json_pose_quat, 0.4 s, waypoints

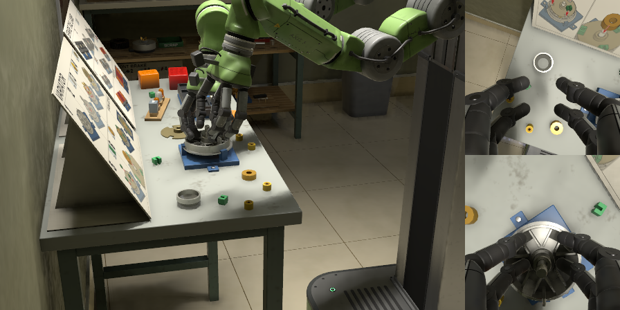R 567 127 62, 16 27 -95, 85 -52 -1, 34, tips 18 -25 146, 18 25 147, -18 24 146, -18 -24 147. L 571 312 151, 32 11 -94, 32 -95 0, 30, tips 18 23 147, 18 -23 147, -18 -23 147, -18 23 147. Base. Camera 743 1464 605, -16 -90 -40, -98 18 -1
{"right": {"position": [0.567, 0.127, 0.062], "rotation": [0.079, -0.863, -0.481, -0.135], "gripper": 0.034, "thumb": [0.018, -0.025, 0.146], "index": [0.018, 0.025, 0.147], "middle": [-0.018, 0.024, 0.146], "ring": [-0.018, -0.024, 0.147]}, "left": {"position": [0.571, 0.312, 0.151], "rotation": [0.027, -0.972, -0.160, -0.170], "gripper": 0.030, "thumb": [0.018, 0.023, 0.147], "index": [0.018, -0.023, 0.147], "middle": [-0.018, -0.023, 0.147], "ring": [-0.018, 0.023, 0.147]}, "base": [0.000, 0.000, 0.000]}

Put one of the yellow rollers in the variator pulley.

{"right": {"position": [0.580, 0.114, 0.099], "gripper": 0.027, "thumb": [0.018, -0.023, 0.146], "index": [0.018, 0.019, 0.146], "middle": [-0.018, 0.019, 0.145], "ring": [-0.018, -0.019, 0.146]}, "left": {"rotation": [0.027, -0.972, -0.161, -0.170], "thumb": [0.018, 0.023, 0.146]}}
